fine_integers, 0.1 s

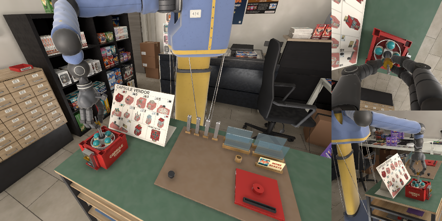R 674 -565 212, 1 1 -100, 98 -19 1, 20, tips 0 -22 175, 15 22 177, -15 21 177. Base. Camera 1244 -208 650, -84 -4 -55, -3 100 -2
67438,-56526,21219,24218,19975,191,2034,0,-2178,17538,1517,2153,17730,-1517,2059,17732,0,0,0

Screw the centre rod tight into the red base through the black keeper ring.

67470,-56692,21336,19768,24426,333,2200,0,-2216,17507,1517,2214,17711,-1517,2259,17732,-1,4,-1
